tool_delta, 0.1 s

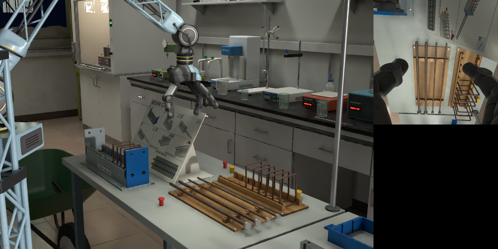R -12 340 1685, -2 100 3, 83 0 56, 89, tips 0 -57 176, 30 122 160, 0 55 178, -30 124 157. Base. Camera 621, 0 23 97, 100 0 0

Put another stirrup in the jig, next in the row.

R450537510499500500501t500499500i500503497m500500500r500500500
